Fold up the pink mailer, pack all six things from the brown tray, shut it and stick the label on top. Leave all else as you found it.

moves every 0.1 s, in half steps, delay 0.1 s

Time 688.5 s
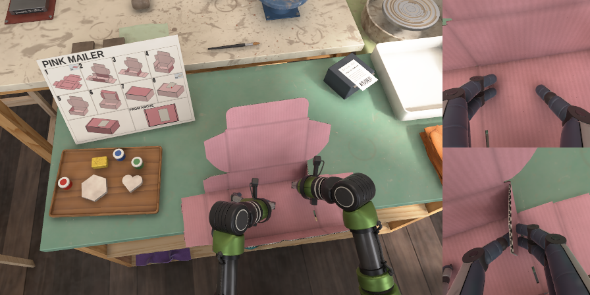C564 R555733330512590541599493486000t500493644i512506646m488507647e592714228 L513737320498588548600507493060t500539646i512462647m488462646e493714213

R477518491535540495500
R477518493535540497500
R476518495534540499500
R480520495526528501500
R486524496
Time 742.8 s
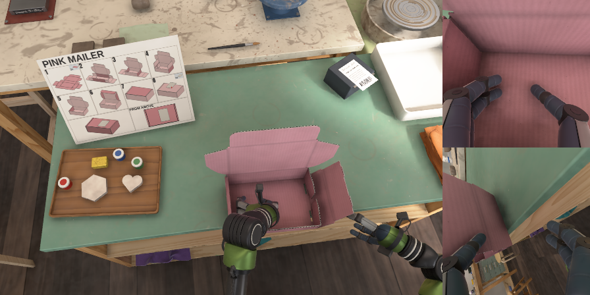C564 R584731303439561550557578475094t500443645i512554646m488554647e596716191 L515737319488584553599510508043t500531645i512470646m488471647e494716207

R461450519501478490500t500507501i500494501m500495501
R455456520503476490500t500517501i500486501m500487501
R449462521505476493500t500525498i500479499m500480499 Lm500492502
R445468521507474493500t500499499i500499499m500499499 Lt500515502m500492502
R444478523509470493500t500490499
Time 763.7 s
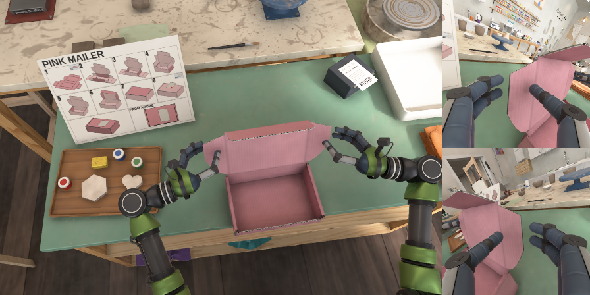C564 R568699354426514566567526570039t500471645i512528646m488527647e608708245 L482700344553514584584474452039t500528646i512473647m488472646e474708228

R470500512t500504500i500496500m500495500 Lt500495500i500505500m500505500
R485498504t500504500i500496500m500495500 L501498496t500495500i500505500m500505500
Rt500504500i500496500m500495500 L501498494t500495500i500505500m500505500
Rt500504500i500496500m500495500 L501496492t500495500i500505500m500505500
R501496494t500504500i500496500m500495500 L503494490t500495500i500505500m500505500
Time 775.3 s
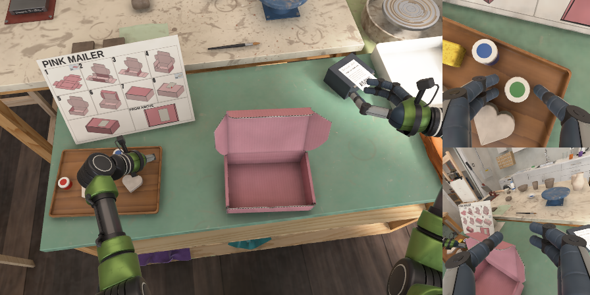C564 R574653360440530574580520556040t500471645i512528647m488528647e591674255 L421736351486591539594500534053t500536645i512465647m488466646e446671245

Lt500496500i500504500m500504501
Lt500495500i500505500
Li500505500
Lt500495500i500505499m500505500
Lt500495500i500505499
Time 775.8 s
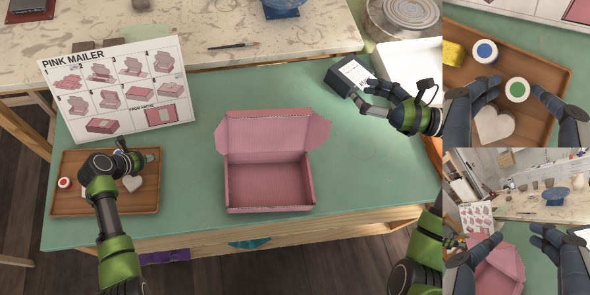C564 R574653360440530574580520556040t500471645i512528647m488528647e591674255 L421736351485591538594501534046t500531645i512470647m488466646e446671245

Lt500495500i500505500
Lt500495500i500504500m500500501
Lt500495500i500504500
Lt500495500i500505500
Lt500495500
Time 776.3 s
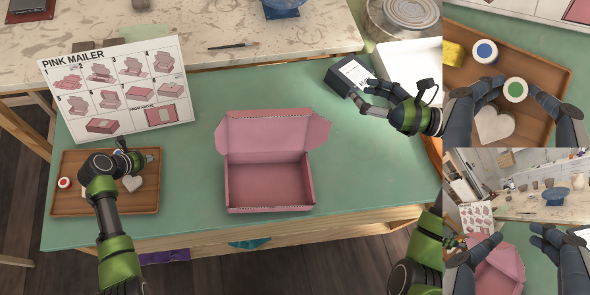C564 R574653360440530574580520556040t500471645i512528647m488528647e591674255 L421736351485591538594501534036t500524645i512476646m488466646e446671245

Lt500499500i500501500m500501500
Lt500489496i500509497m500511498
Lt500477489i500518493m500521495
Lt500470485i500525490m500528493
Lt500475487i500527489m500520495
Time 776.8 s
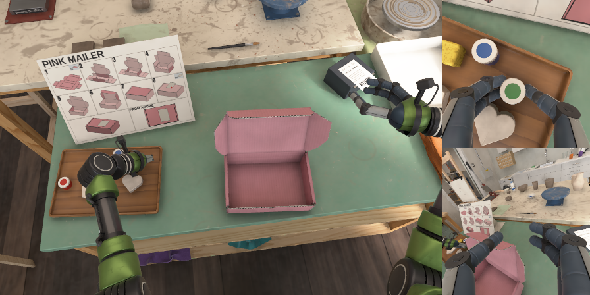C564 R574653360440530574580520556040t500471645i512528647m488528647e591674255 L421737351485591538594501534025t500517643i512477646m488473644e446671245

Lt500475488i500529488m500519495
hold
L500494498
L502476498
L502430498
L509388493500502500500t500480492i500525491m500515497
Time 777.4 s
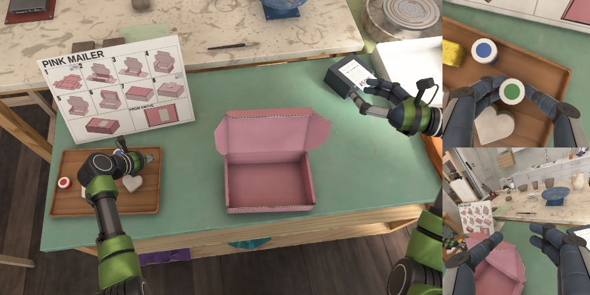C564 R574653360440530574580520556040t500471645i512528647m488528647e591674255 L421736351486591538594500534024t500517643i512477646m488474645e446671245

L541380481500508500500t500484494i500522492m500511498
L579400466500512500500t500481492i500524491m500514497
L613436454500516500500t500477489i500526489m500516495
L634464447500520500500t500474487i500529488m500518495
L643484444498522498500
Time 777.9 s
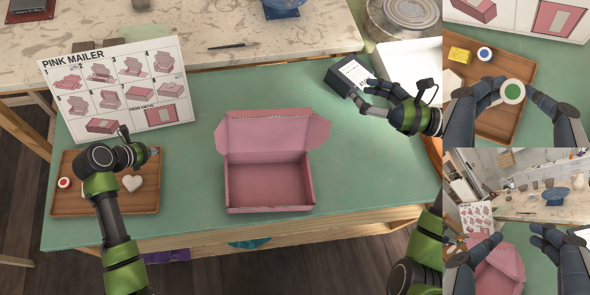C564 R574653360440530574580520556040t500471645i512528647m488528647e591674255 L432714346488591539596500528024t500517643i512478646m488474645e452675239

L645488442500522498500
L645490444500522498500
L645490444500522500500
L645492455500520500500
L648494467500516498500
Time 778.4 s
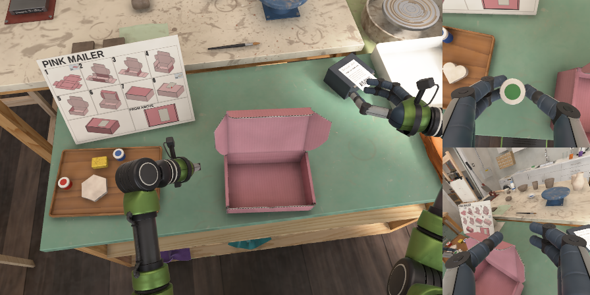C564 R574653360440530574580520556040t500471645i512528647m488528647e591674255 L465711335495591541599500512024t500517643i512478646m488474645e462680226

L651496488498510498500
L651498504
L651502514
L653502518
L653502518
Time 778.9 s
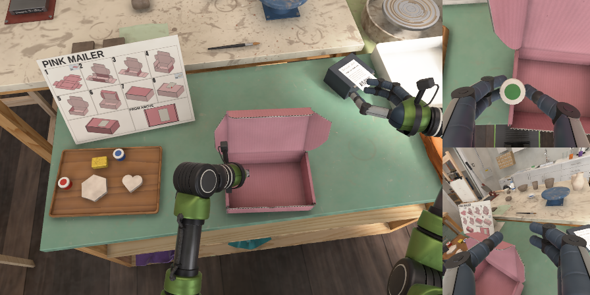C564 R575653360440530574580520556040t500471645i512528647m488528647e591674255 L502711333497592540600501505024t500517643i512478646m488474645e471680228

L651504520
L640522525
L623546530
L584584537
L541612538t500475488i500529487
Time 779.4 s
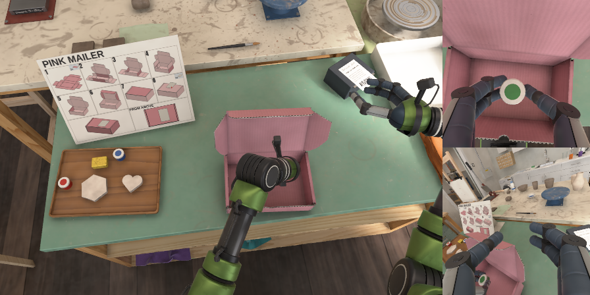C564 R575653360440530574580520556040t500471645i512528647m488528647e591674255 L531715338498592540600501505024t500517643i512478646m488474645e481676236

L509604525
L494574513
L492544503
L494528499t500481492i500522491m500514496
L498520498t500493498i500508498m500505499
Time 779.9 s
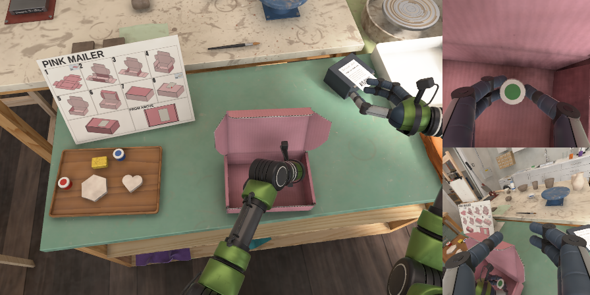C564 R574653360440530574580520556040t500471645i512528647m488528647e591674255 L537734344498592540600500505024t500517643i512478646m488475645e484673242

L498512500t500501500i500499500m500499500
L498506500t500502500i500498500m500498500
Lt500503500i500497500m500497500
Lt500503500i500496500m500496500
Lt500514501i500490500m500488501
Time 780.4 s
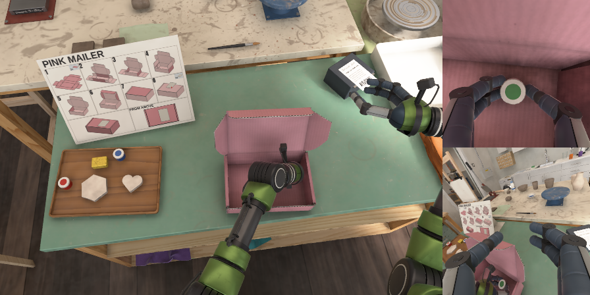C564 R575653360440530574580520556040t500471645i512528647m488528647e591674255 L537737344498592540600500505029t500521644i512475646m488473645e484672242

Lm500486501
Li500494500m500485501
Lm500488501
L499472494t500502501m500491501
L500420488
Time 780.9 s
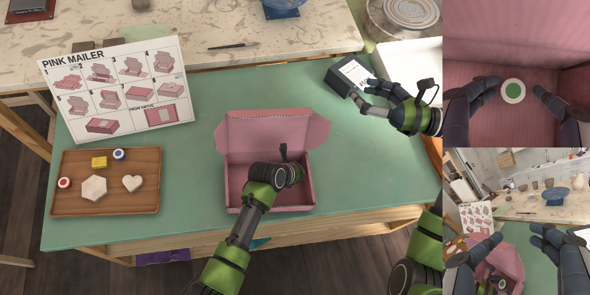C564 R575653360440530574580520556040t500471645i512528647m488528647e591674255 L537737344498592540600500505055t500534645i512466647m488458646e484672242

L489376476m500502500
L467364461m500509500
L429392454m500511500
L388434459
L359470467
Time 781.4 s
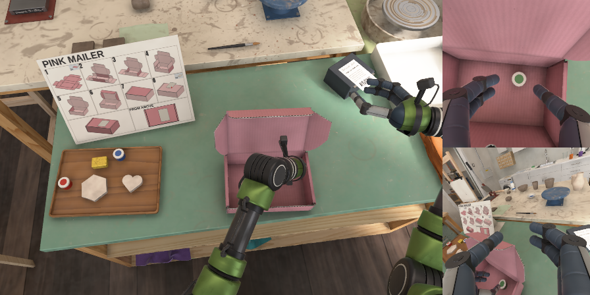C564 R575653360440530574580520556040t500471645i512528647m488528647e591674255 L530713337499591541600500505053t500535646i512466647m488463647e478677234

L344488473
L340494475
L340496477
L340496477500496502500
L339498479500490502500
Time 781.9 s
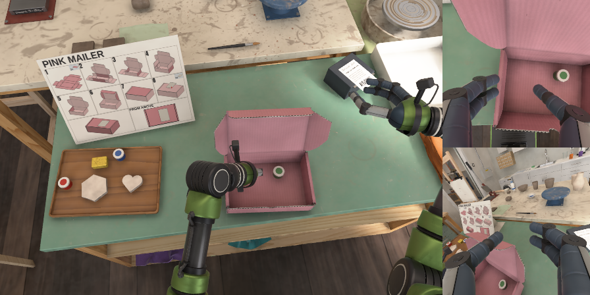C564 R574653360440530574580520556040t500471645i512528647m488528647e591674255 L499711332499591540600499505052t500535646i512466647m488465647e469680226

L341500485500478502500
L340504493500464502500
L341504499502452502500
L340506503502444502500
L342506503502440502500
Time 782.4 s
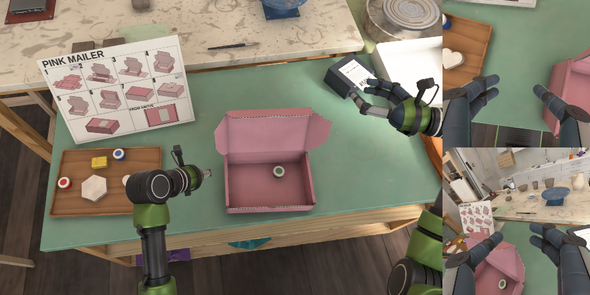C564 R574653360440530574580520556040t500471645i512528647m488528647e591674255 L464711330491591540597500523052t500535646i512466647m488465647e463682221

L342508503502440502500
L342506505502440502500
L342506505501440504500
L340506505501440504500
L340508505501440504500
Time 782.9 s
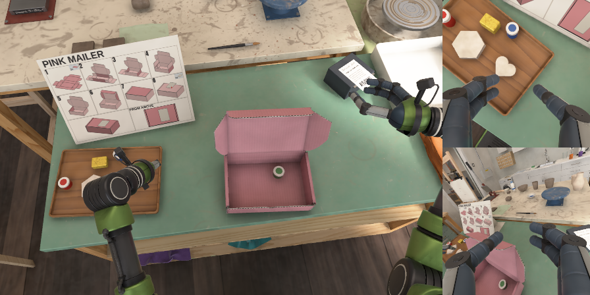C564 R574653360440530574580520556040t500471645i512528647m488528647e591674255 L428713331474591532577500564052t500535646i512466647m488465647e458681223

L340506507502440502500
L342506507502440502500
L342506505502440502500
L342506505502440502500
L354504505501446504500
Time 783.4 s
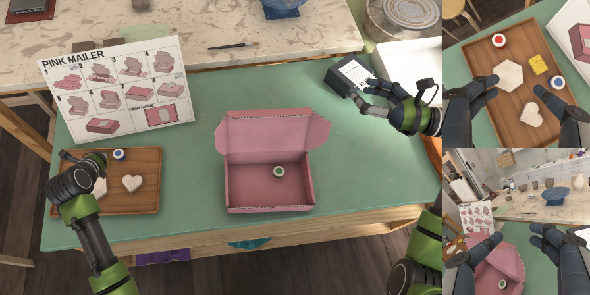C564 R574653360440530574580520556040t500471645i512528647m488528647e591674255 L393715332461591517541500591052t500535646i512466647m488465647e449677232

L380502504501456504500
L421500504502470502500
L460498501502484502500
hold
L498498498500498502500
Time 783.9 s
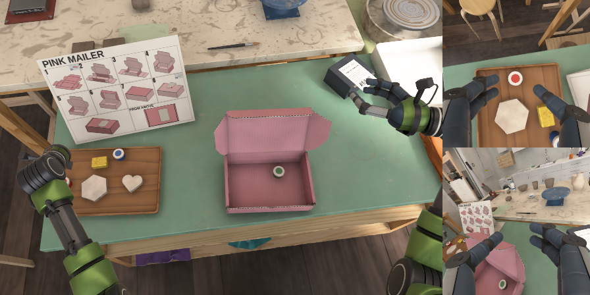C564 R574653360440530574580520556040t500471645i512528647m488528647e591674255 L369716333457590505512500599052t500535646i512466647m488465647e439671241

L500498498
hold
L496512499501498496500
L490534501499496490500
L484554500500492486500
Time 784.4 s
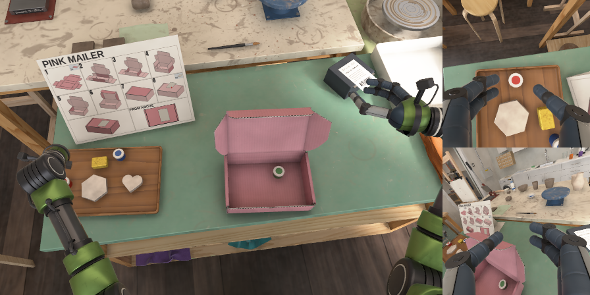C564 R574653360440530574580520556040t500471645i512528647m488528647e591674255 L369716333457590504511500599052t500535646i512466647m488465647e439671241

L482564500500490484500
L484568498500492484500
L488568498500494486500
L492562499
L498550498501498496500
